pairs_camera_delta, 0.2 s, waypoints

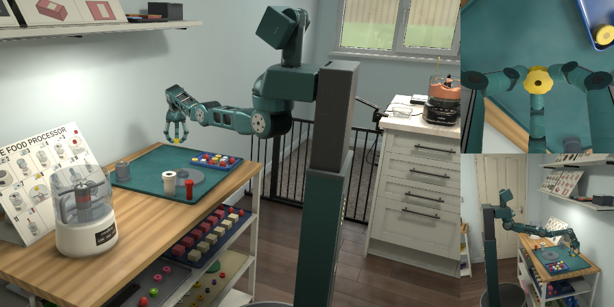R -250 -66 1872, -2 94 35, 8 35 -93, 27, tips 0 -21 151, 20 11 152, -19 11 152. Base. Camera 699, 2 -94 -35

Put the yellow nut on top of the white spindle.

position x=+0 y=-15 z=-5 rotation rx=+0.1 ry=+0.0 rz=-0.2 grip=-15 thumb thumb_x=+0 thumb_y=+29 thumb_z=-18 index index_x=-37 index_y=-21 index_z=-29 middle middle_x=+37 middle_y=-21 middle_z=-30 | base forward=+0 left=+0 turn_left=-0.1
